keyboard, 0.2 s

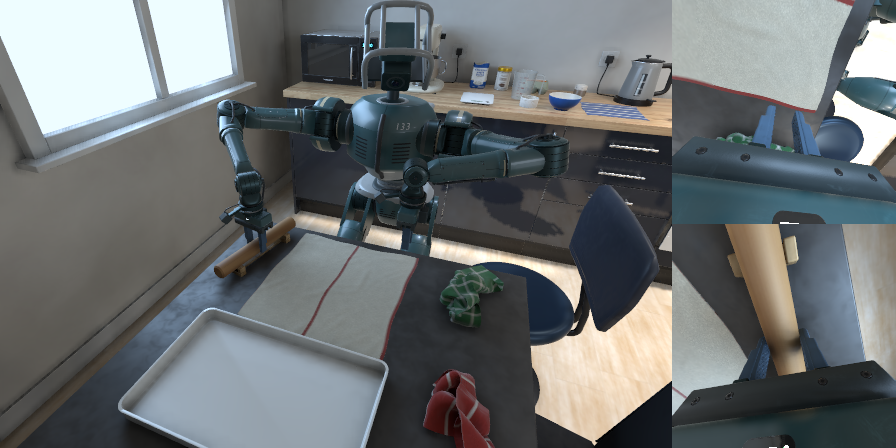R -241 666 926, 0 100 0, -83 0 55, 41. L 197 597 846, -1 100 -1, 38 1 93, 25. Base. Camera 705, 0 54 84, 100 0 0

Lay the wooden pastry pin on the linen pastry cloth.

R> d3 r18 s1 q1 x10 L> w1
